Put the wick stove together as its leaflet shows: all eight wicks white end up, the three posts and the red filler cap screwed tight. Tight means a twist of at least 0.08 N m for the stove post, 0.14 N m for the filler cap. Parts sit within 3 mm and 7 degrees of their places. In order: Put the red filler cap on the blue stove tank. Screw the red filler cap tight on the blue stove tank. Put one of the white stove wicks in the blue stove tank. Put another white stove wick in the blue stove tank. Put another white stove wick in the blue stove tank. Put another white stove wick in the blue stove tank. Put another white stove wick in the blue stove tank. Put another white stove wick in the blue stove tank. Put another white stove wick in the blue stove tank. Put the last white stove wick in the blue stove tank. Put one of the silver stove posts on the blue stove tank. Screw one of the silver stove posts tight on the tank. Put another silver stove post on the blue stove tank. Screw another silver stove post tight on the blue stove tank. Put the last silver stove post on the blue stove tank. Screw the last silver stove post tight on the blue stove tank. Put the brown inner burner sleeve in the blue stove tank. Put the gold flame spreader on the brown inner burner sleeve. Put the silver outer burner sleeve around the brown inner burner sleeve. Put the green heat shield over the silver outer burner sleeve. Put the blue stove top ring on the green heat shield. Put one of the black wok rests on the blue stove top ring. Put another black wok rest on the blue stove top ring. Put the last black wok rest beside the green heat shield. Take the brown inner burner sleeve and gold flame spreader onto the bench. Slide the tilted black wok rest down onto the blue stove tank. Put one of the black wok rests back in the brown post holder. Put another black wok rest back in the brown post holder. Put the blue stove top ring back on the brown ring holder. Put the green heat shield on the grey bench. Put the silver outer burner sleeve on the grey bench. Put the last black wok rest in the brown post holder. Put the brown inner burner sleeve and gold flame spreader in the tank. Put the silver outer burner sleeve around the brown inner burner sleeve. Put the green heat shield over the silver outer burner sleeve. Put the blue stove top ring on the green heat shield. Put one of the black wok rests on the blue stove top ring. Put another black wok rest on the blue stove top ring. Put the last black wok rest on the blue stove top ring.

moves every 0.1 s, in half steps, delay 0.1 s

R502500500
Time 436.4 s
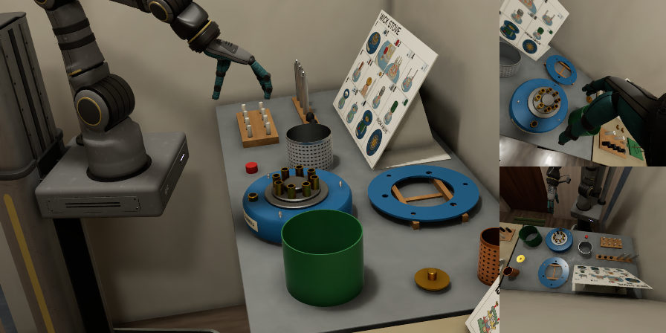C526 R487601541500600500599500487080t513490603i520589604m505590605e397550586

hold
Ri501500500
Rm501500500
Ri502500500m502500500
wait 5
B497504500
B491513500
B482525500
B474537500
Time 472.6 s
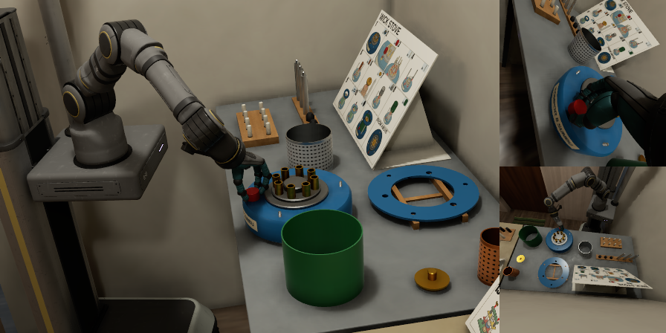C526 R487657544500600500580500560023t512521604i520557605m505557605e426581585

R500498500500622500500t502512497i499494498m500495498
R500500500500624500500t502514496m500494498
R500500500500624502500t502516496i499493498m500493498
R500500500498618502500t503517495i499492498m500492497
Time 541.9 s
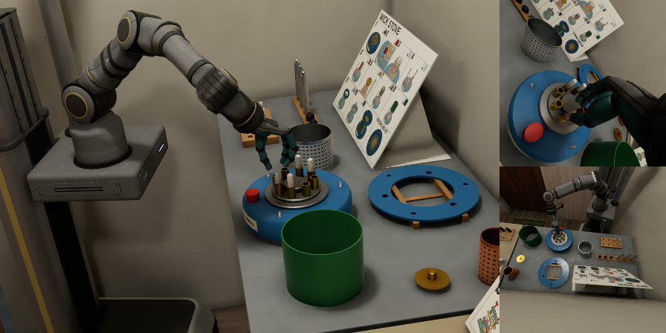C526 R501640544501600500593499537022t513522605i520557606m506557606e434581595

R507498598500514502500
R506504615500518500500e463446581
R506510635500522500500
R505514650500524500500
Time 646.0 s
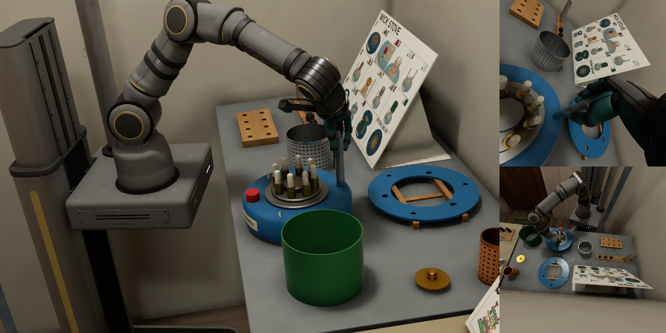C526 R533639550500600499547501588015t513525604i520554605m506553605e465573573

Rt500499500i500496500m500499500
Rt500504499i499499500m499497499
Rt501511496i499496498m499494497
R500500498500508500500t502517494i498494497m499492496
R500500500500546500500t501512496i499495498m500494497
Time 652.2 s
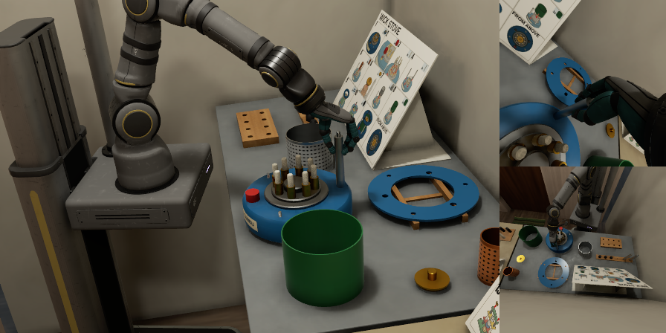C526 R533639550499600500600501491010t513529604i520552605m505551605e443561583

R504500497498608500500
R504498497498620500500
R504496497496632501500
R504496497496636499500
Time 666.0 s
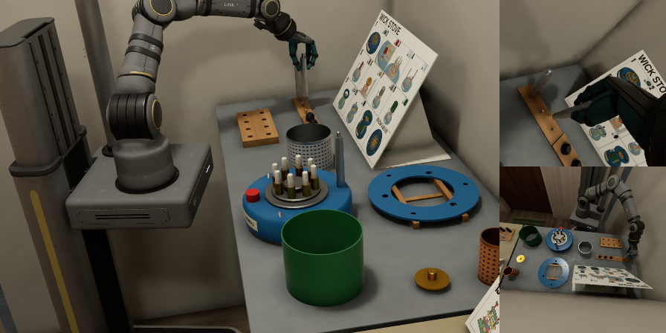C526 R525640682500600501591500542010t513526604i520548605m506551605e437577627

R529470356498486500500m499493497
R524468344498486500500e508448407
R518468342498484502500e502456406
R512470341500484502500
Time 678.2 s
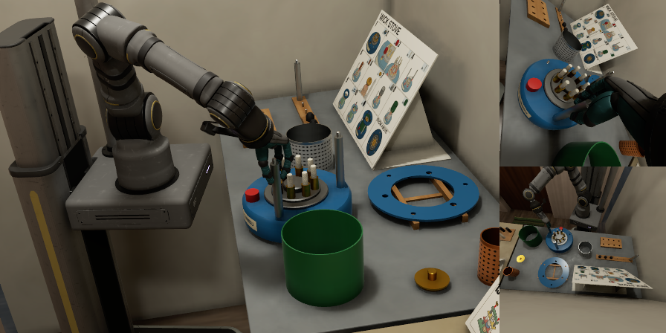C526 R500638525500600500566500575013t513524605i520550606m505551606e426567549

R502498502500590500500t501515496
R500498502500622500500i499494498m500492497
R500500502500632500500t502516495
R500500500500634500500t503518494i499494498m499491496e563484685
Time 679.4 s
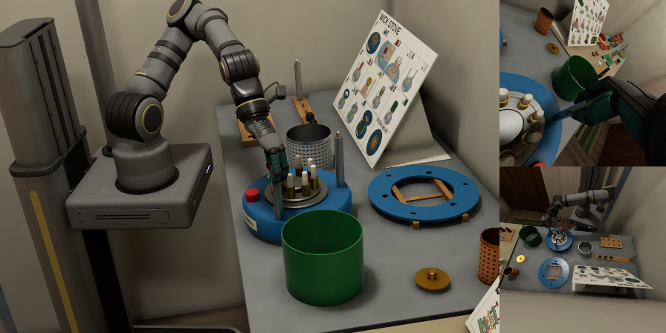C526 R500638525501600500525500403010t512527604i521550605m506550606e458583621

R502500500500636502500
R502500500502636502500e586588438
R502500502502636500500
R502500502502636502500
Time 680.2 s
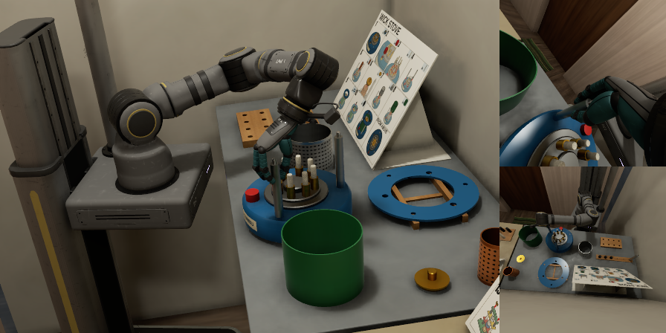C526 R500639525500600500405500469010t513527604i521549605m506550606e485610603

hold
Rt503517494i498492497m499490495
Rt502513496i498494498m499492496
Rt501505499i499498499m500497499e498488500
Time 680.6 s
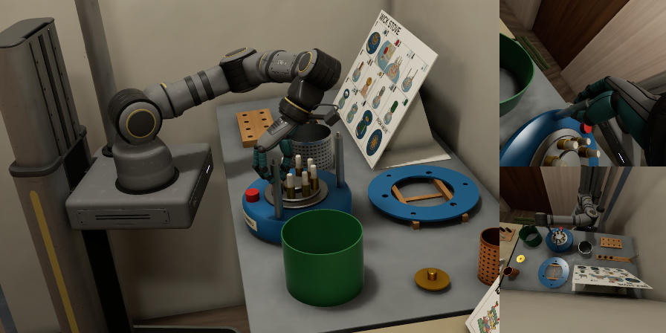C526 R500638525500600500404500471010t514527604i521550605m506550606e486611601

R502498500502492498500t500499500i501500500m500501500e492480510
R502500500502454498500i500501500m500502500e476466541
R502500500500410498500t499498500i500501500m500502500
R502500500498378500500t499498500i500502500m500502500
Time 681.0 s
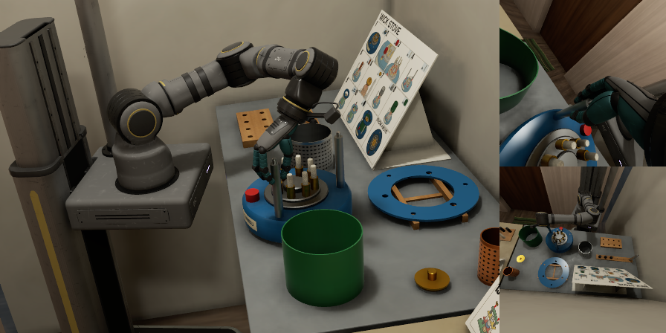C526 R500639525501600501410501457013t514525605i521552605m505552606e484608603

R500498500498368500500t499495500i500505500m500506500
R500498500498366500500t500497500i499505500m500506499e415434576
R500498500498366500500t500498500
R500498498498366500500i499501500m500501500
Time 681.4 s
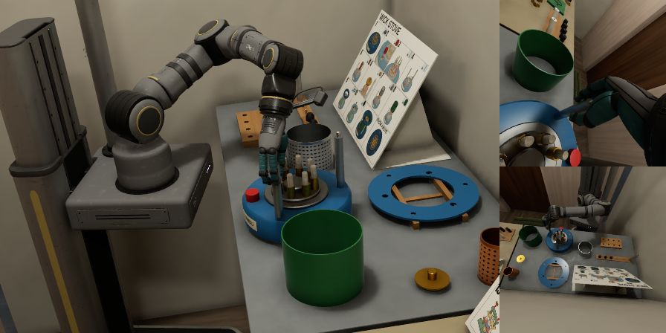C526 R500638526501600501467501406022t513522605i520557605m505557605e472598619

R500498498498366498500m500499500
R498498498498366498500
R498498498498366498500e353354372
R497502496498366500500
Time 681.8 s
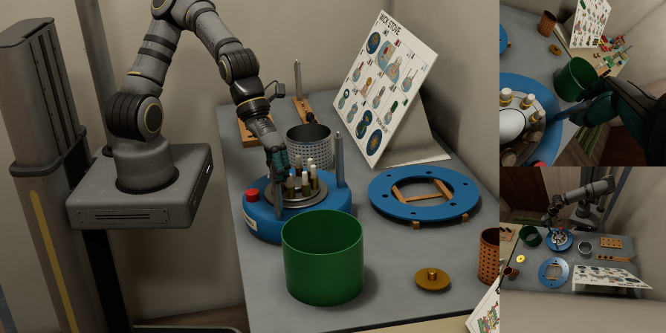C526 R500638526501600501547500411023t513522605i520557605m505557605e451575616

R497508496498368502500e409432347
R499510496498368502500e452464361
R502504498500366500500e471486365
R504496497500366498500
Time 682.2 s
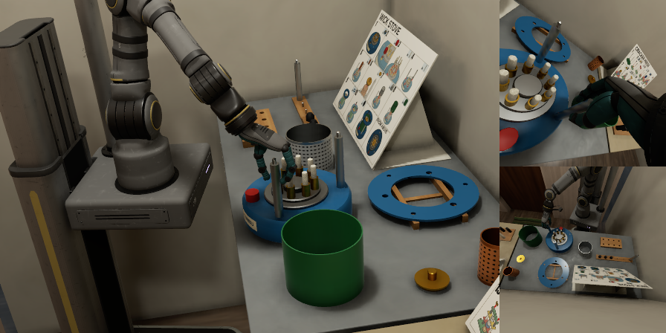C526 R500639526499600500596501472023t513522605i520557605m505557605e433559590

R502494498501366496500
R500496498500366498500e461538330
R499498496500374500500t500503500i500497500m500497500
R499502496500412500500t500505500i500495500m500495500
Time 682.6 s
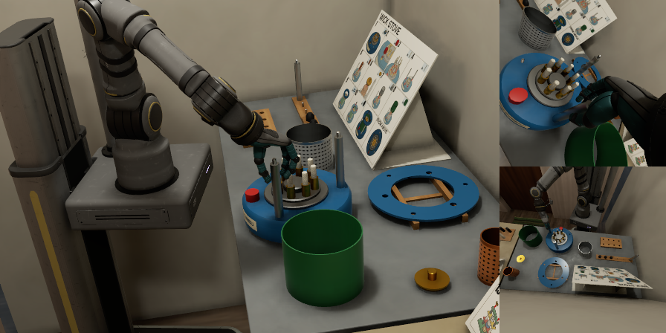C526 R500638526501600500585499552023t513522605i520557605m505557605e426561562

R500502498500454500500i500495500m500495500
Rt499505500i500495500m500495500
Rt499500500i500495500m500495500
Ri500494500m500495500
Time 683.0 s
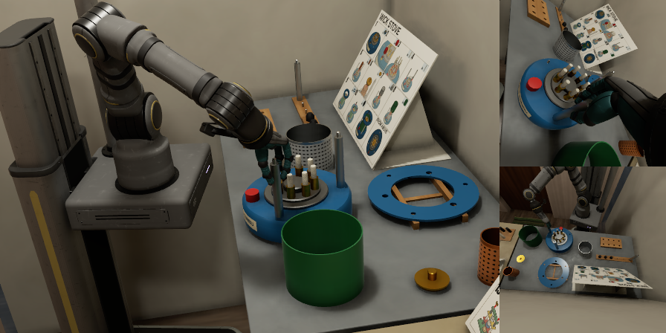C526 R500639525501600500566500575013t513525605i520551606m505552606e426567549

R502498500t500503499i500499499m500499499
Rt501511497i499497498m500497498
R500500498500508500500t502518494i499494497m500494496
R502498500500546500500t502521493i498491497m499491496e499474549
R502498502500590500500
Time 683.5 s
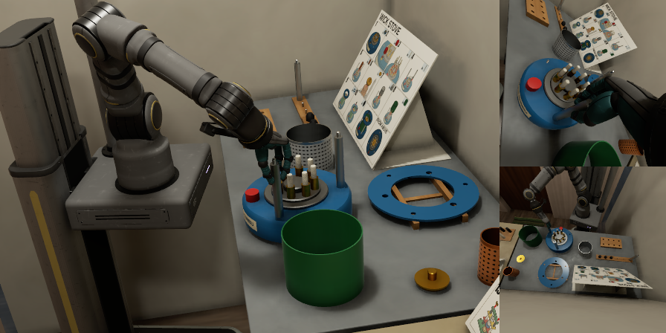C526 R500639525501600500568500573010t513527604i520550605m506550605e426567549

R502498502500622502500
R502500502502632500500
R502500500502634500500e560484682
R502500500500634500500
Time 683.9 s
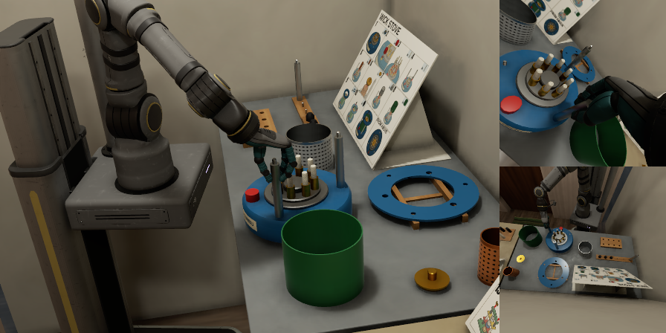C526 R500639525501600500599499511010t512527604i520549605m504550605e428559570

R500498500500634500500
R500498500500634500500
R502498500500634500500
R502498500500634500500
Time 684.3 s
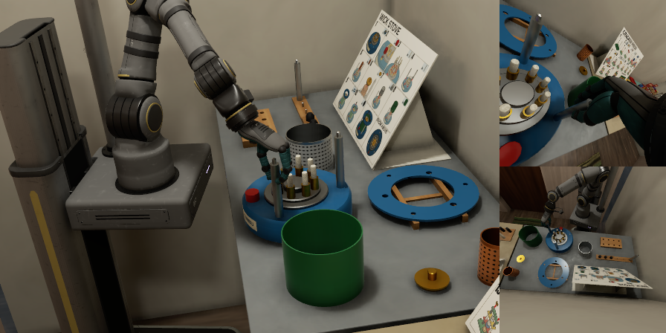C526 R500638525501600500576500435010t512527604i520550605m504550605e441564602

R502500500500634500500
R502500500500634500500
R502500500500636502500
R500500500500636502500
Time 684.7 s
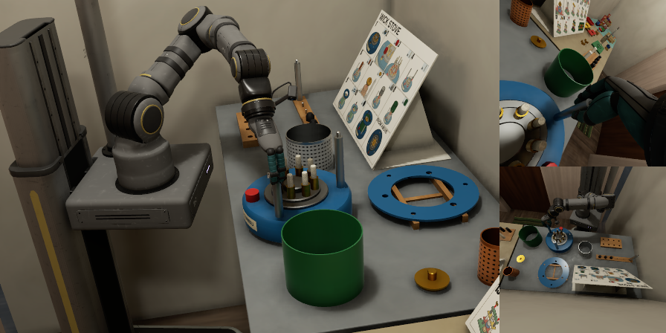C526 R500639525501600500505500400010t512528604i520550605m504551605e463591623

R500500500502636502500
R500500500502634500500e576560418
R500500500502634500500i498490496m500490495
R500500500500626500500
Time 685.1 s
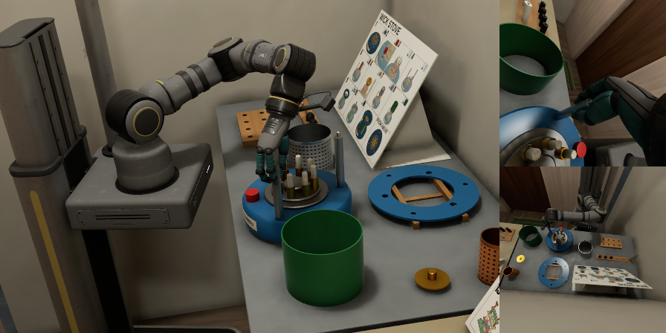C526 R500639525501600500430501429010t512528604i520550606m504551605e479608615

R500500500500588502500
R500498500500544500500
R500498502502512500500
hold
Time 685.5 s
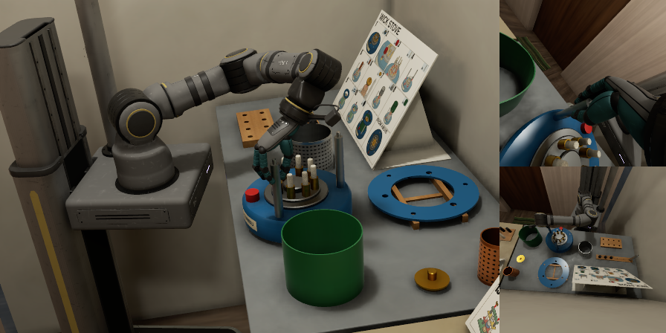C526 R500639525500600500404500471009t512528604i520550605m505550605e486611601

hold
Rt501513495i499492497m500493497e495486505
R500498502500490498500t500505499i500497499m500498499e490474512
R500498502500452498500t500499500i500501500m500501500
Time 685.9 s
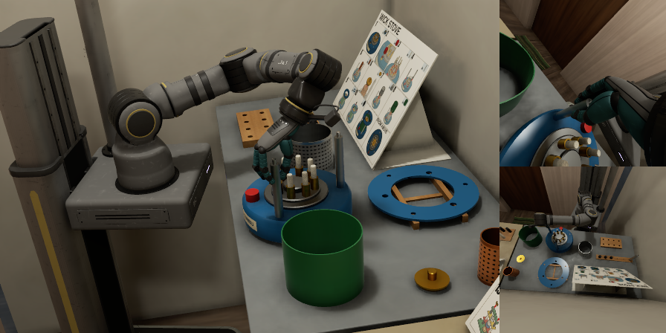C526 R500639525500600500404500471010t512527604i520550605m505550605e486610601

R500500500500408498500t500499500i499501500m500501500
R500500502500376500500t500498500i499502500m500502500
R500498500498366500500t500498500i500502500m500502500
R500498500498364500500t500495500i500504500m500505500
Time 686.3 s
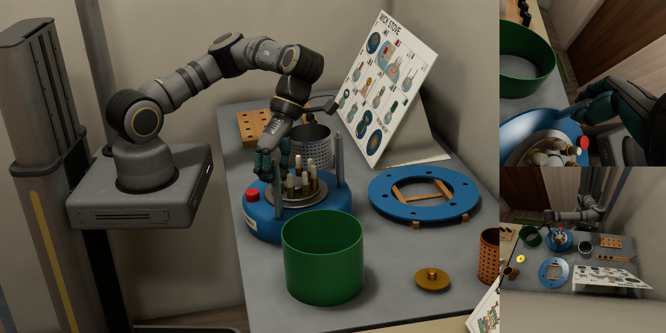C526 R500639526501600501432501427015t513525605i520553606m505553605e480604612

R500498500498364500500t500496500i500504500m500505500
R500500500498364500500m501504500
R498498498498364498500i500501500m501501500
R498500498498366498500e359344418
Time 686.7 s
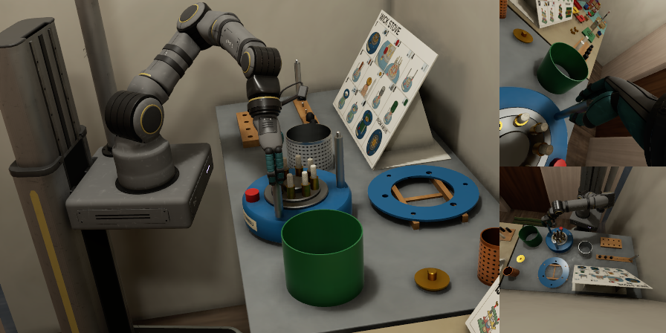C526 R501638526500600501507501400023t513522605i520558606m505558605e463589621

R498500498498368498500
R500502498498368500500e368392345
R497508496498368500500e406432345
R499510496498366500500e452466361
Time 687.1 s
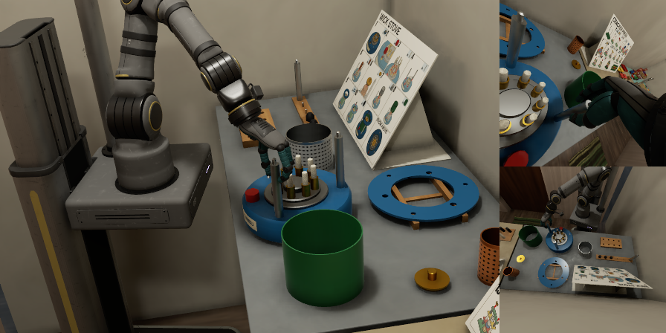C526 R500638526500600500578500437023t513521605i520557606m506557605e438563603

R502504498500366500500e471486363
R502498498500366498500
R502494498500366498500
R500496498500366498500
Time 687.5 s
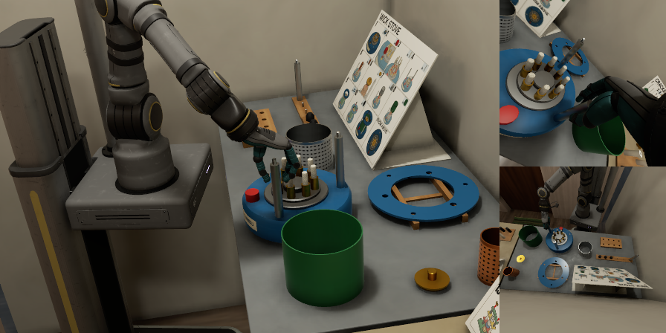C526 R500639526500600500599500513023t513521605i520557606m506557605e431559577

R500498498500374500500t500503500i500496500m500497500e484552348
R499502496500412500500t500506500i500494500m500495500
R500502498500454500500i500493500m500495500
Rt500505500i500493500m500494500
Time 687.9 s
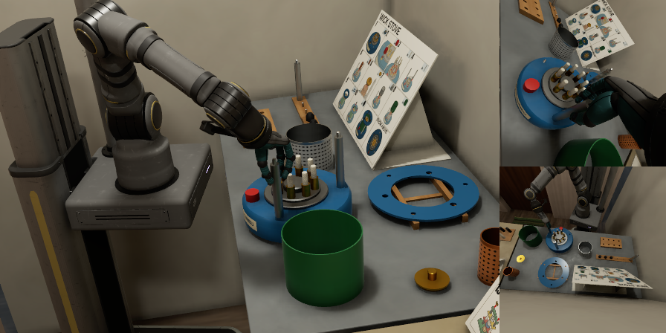C526 R500639525501600500569499573016t513524605i520553606m506554605e426566551

Rt500499500i500493500m500494500
Rt500502499i500497499m500499499
Rt501510497i499495498m500497498
Rt502518495i498493497m499495497
R502498500500508500500t502522492i498491496m499492496
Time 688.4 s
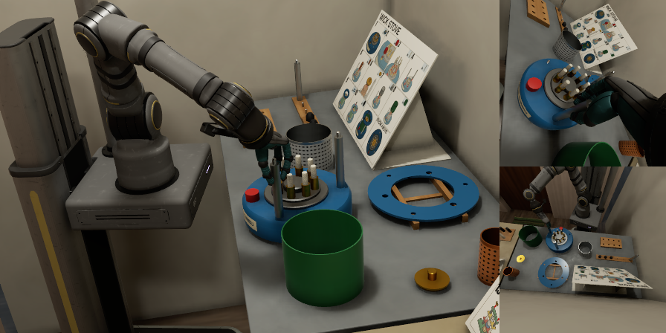C526 R500639525501600500566499575012t512525605i520549606m506551605e426567549

R502498500500546500500t502520493i498490496
R504498501500590500500t502514495i499492497m500494497e501456598
R502498502500622500500t502516495m500493497
R502498502500632502500t502518494i498491497
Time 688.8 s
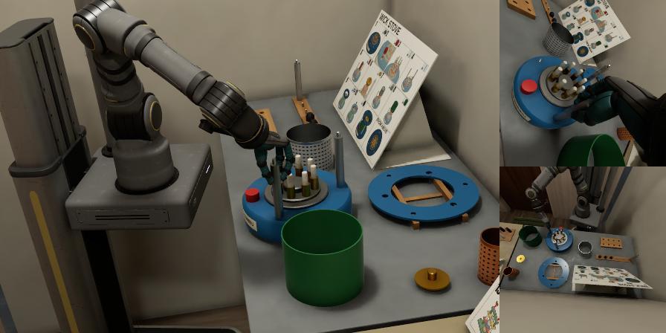C526 R500639525501600500582499558010t513527604i520549606m505550605e426564556

R502500500502634502500t502521493i498491497m500492497e556484679
R502500500502634500500
R502498500500634500500m499491496
R502498500500634500500t504520493
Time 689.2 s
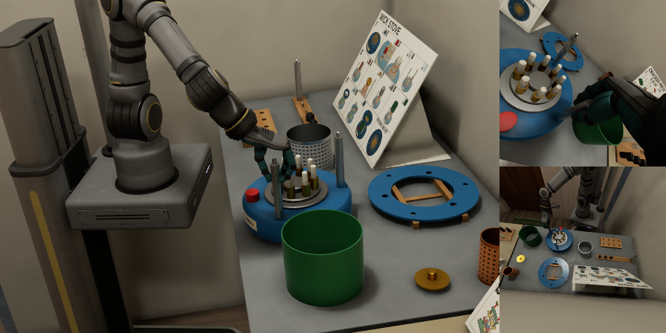C526 R500639526500600501598500481009t511527605i521548606m506551605e434559586

R502498500500636500500
R502498500498636500500
R502500500498636500500
R502500500500634502500
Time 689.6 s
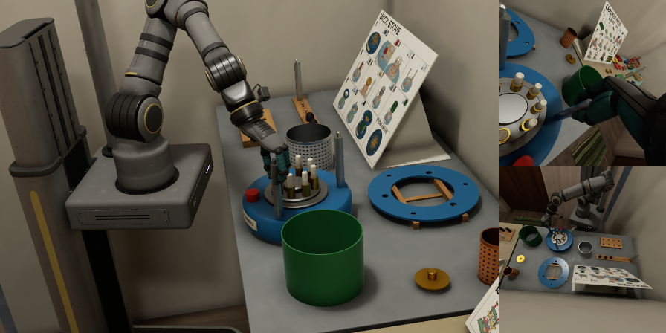C526 R500639526501600501553500415009t511528605i521549606m505551605e452575616

R500500498500634502500t505519493i497490496
R500500498500636502500
R500500500500636502500
R500500500500636500500e578562417
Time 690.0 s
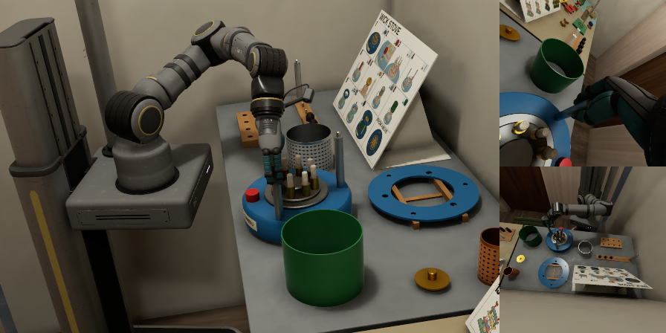C526 R500639525501600500474500403009t512528605i520549606m505551605e472602622

R500500500502634500500
R498500500502626500500
R498500500502588502500
R498498500500546502500
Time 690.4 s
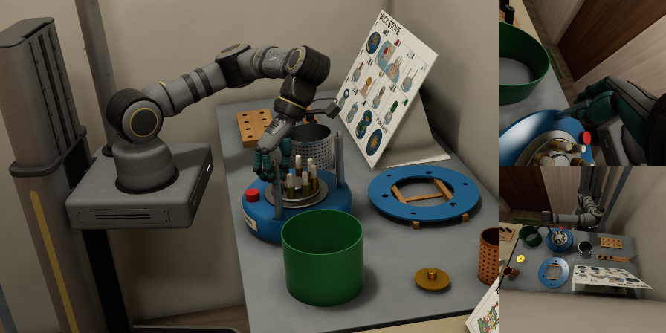C526 R500639525501600500412501453009t513528605i520550606m504551605e484610606

hold
Rt501518492i498488495
hold
Rt501514495i498491497m500494497
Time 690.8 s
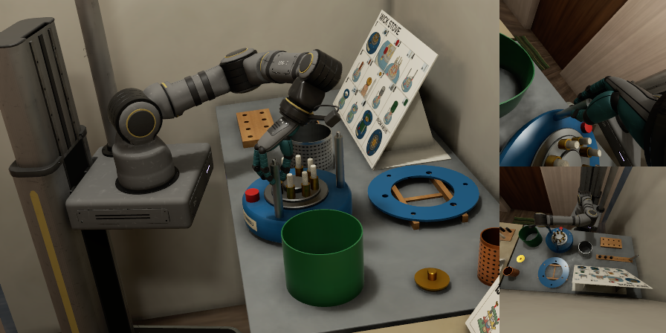C526 R500639525500600500404500472009t514528605i521549606m504550605e486611601

R500498502502496498500t500505499i499498499m500498499e495486505
R500498502502488498500t500500501i499501500m500501500e490476512
R500498502500452498500t500499500i499502500m500502500e474466546
R500500500500410500500t500499500i499502500m500502500
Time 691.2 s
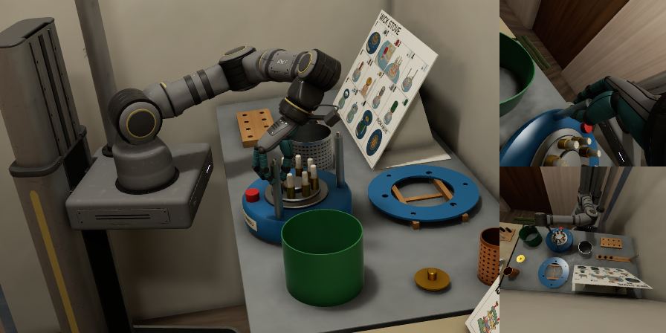C526 R500639525501600500405501470011t514526605i521550606m504551605e485609602

R500500502500378500500t500498500i499502500m500503500
R500500500498366500500t500495500i500506500m500506500
R500498500498364500500t499496500i500506499e413432576
R500498498498364500500m501503500
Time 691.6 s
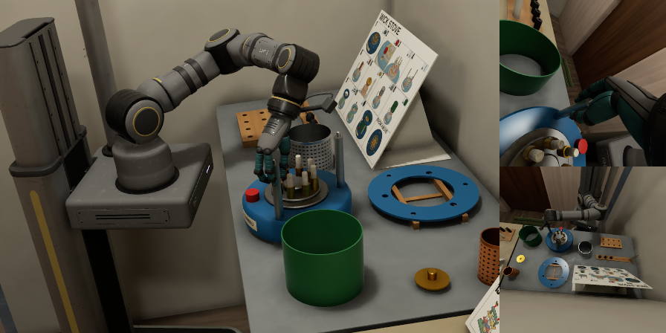C526 R500639526501600501440501420017t514524605i520554606m504555605e476601616

R500498498498366500500i500501499m501500500
R500498498498366498500i500499500
R498500500498366498500
R498500498498366498500e352356370
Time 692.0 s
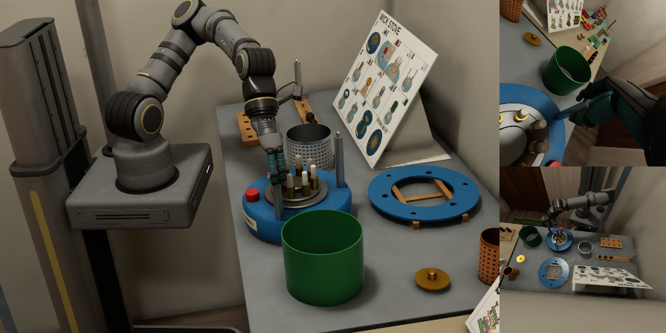C526 R501638526500600501518501402023t513522605i520558605m505557605e458582620

R498504498498368500500
R499508496498368500500e407432347
R499510496500368502500e452464359
R501504496500366500500e473486363
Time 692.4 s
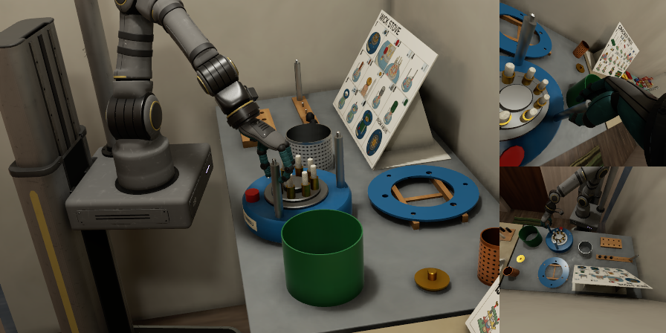C526 R500638526500600500584500445023t513521605i520557605m505557605e434560596

R502496498500366498500
R502494498499364496500e455518336
R500496498500366498500
R500500498500374500500t499504500i500497500m500498500
